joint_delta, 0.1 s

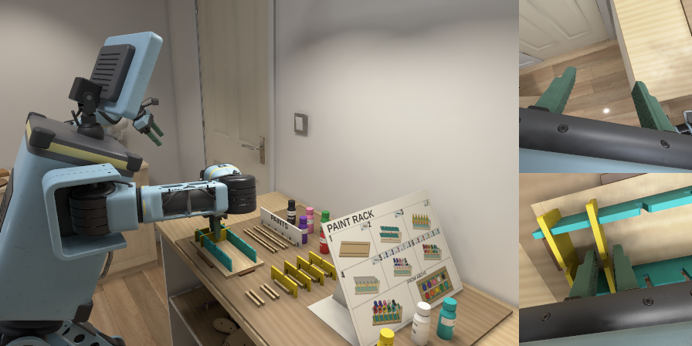R joints 113 15 -100 97 -94 80 -98, 456 -11 56, 0 0 -100, 1 -100 0, 20. L joints 115 86 -53 130 -90 93 13, 414 396 339, 57 0 -82, -41 -86 -29, 70. Torso joints 423. Base. Camera -34 -1067 651, 52 80 -30, 84 -55 -1

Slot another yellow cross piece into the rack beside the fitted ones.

R503501503502504503500500 B500500500
